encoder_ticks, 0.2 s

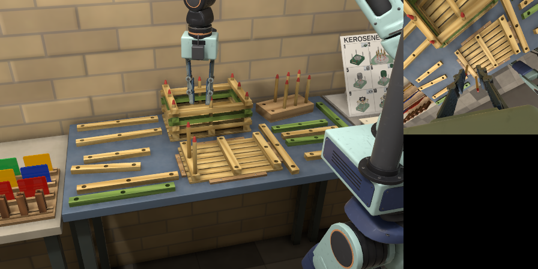R joints -47 35 0 89 1 55 66, 404 395 220, 0 1 -100, -35 -94 -1, 34. Torso joints 399. Base. Camera -641 627 726, 84 -19 -51, -22 -97 -1
1519,2445,2046,3066,2055,2676,2801,34,399,0,0,2048

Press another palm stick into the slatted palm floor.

1572,2422,2039,3093,2055,2676,2742,34,399,0,0,2048
